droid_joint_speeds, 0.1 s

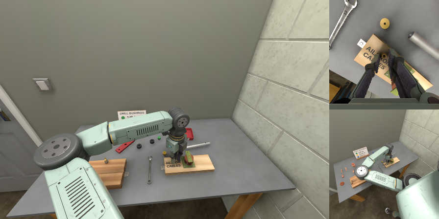R joints -55 99 83 123 79 91 -114, 623 -51 41, 0 0 -100, 71 -70 0, 20. Torso joints 600. Base. Camera 246 0 549, 86 0 -51, 0 -100 0

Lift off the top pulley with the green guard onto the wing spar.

[0.00, 0.10, -0.19, -0.05, -0.18, 0.11, 0.20, 0.83, 0.001, 0.000, 0.000, 0.00]
